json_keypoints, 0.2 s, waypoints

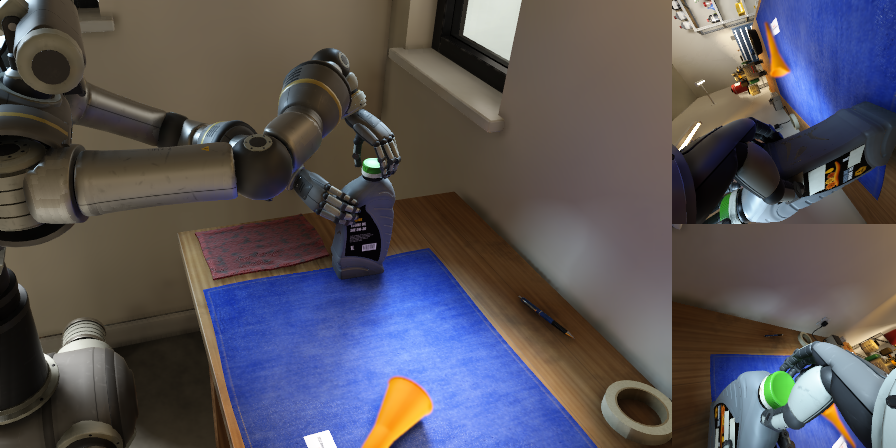R 770 -79 248, 0 0 -100, 70 -71 1, 51, tips 13 7 104, 18 71 105, 4 71 105, -10 71 102, -23 74 92. L 721 -72 152, 90 -8 -42, 9 100 0, 51, tips 12 -12 104, 17 -75 105, 4 -76 105, -11 -76 102, -24 -74 91. Camera 317 -1031 787, 31 78 -54, 94 -34 5
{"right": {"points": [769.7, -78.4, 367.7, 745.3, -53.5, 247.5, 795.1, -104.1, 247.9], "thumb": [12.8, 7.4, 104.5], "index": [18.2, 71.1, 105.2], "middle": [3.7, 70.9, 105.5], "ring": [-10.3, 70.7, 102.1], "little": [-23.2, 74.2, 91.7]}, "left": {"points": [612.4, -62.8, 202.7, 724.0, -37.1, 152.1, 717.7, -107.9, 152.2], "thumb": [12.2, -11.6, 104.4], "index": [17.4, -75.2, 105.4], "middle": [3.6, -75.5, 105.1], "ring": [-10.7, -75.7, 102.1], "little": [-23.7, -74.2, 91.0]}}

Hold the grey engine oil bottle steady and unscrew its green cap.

{"right": {"points": [770.1, -79.1, 367.6, 745.0, -53.7, 247.5, 795.5, -104.9, 247.7], "thumb": [13.2, 6.8, 104.5], "index": [19.1, 70.2, 105.2], "middle": [3.7, 70.7, 105.4], "ring": [-10.3, 70.9, 102.1], "little": [-23.2, 72.8, 91.7]}, "left": {"points": [613.0, -63.0, 202.0, 723.1, -45.2, 149.8, 718.5, -100.0, 150.6], "thumb": [14.9, -30.8, 101.3], "index": [18.4, -67.8, 105.6], "middle": [4.3, -70.1, 105.2], "ring": [-10.4, -72.6, 102.2], "little": [-24.0, -72.1, 91.5]}}
